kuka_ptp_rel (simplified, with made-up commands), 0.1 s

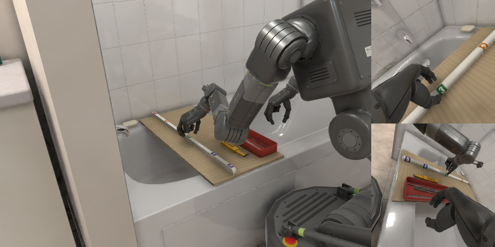R joints 67 57 -85 132 29 -48 31, 388 -108 114, 0 0 -100, 59 81 0, 34, tips 15 22 124, 23 71 125, 6 71 125, -10 40 66, -21 40 59. L joints 52 5 -34 77 -21 -91 98, 651 169 61, 21 -5 -98, -41 -91 -4, 38, tips 15 -20 124, 24 -74 125, 6 -73 126, -10 -40 66, -21 -39 60. Torso joints 52. Base. Camera -392 860 660, 77 -50 -41, -57 -82 -8

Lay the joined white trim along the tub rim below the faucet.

R: GRIP(34.5)
L: PTP_REL {A1 2.99, A2 -1.30, A3 -0.74, A4 -5.45, A5 0.64, A6 -0.50, A7 4.41}
L: GRIP(38.8)
